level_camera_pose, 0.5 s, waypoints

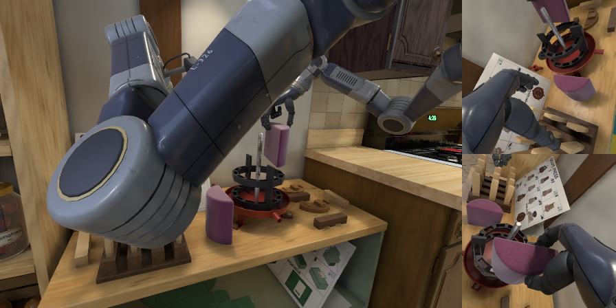R 167 80 768, -1 99 -11, -100 0 6, 52, tips 15 14 125, 23 78 125, 6 84 125, -10 43 56, -22 42 51. L -112 113 511, 0 100 0, -38 0 -92, 96, tips 15 12 123, 21 -106 124, 4 -106 125, -13 -107 122, -28 -104 102. Base. Camera 383, 1 23 97, 100 -4 0
R542520442499599489400500506052t500500500i500500500m500500500r500500500l500500500 L472528378500600500462500408096t500500500i500500500m500500500r500500500l500500500 B500500500

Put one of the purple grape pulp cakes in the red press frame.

R534523436500599489400500497037t502538489i498480496m500482496r500499500l501500500
